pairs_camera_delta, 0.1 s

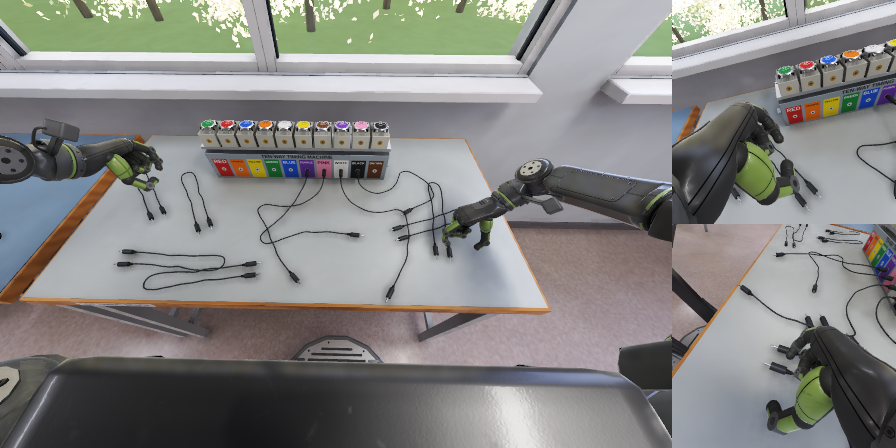R 336 59 598, -5 86 50, -99 -11 10, 40, tips 15 9 116, 15 84 117, 7 43 74, -10 40 66, -21 39 59. L -403 -109 517, 41 40 82, 16 86 -49, 13, tips 17 -27 106, 17 -66 108, 6 -44 74, -10 -40 66, -21 -39 60. Base. Head 1 56. Camera 558, 0 -56 -83

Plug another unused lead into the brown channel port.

R: position x=+0 y=+4 z=+3 rotation rx=+0.4 ry=+0.0 rz=+0.0 grip=+1 thumb thumb_x=+0 thumb_y=+1 thumb_z=-1 middle middle_x=+0 middle_y=+0 middle_z=+0 ring ring_x=+0 ring_y=-1 ring_z=-1 little little_x=+0 little_y=+0 little_z=+0 | L: position x=+0 y=+0 z=+0 grip=-1 thumb thumb_x=+0 thumb_y=+0 thumb_z=+0 index index_x=+0 index_y=-1 index_z=+0 middle middle_x=+0 middle_y=+0 middle_z=+0 little little_x=+0 little_y=+1 little_z=-1 | base forward=+0 left=+0 turn_left=+0.0
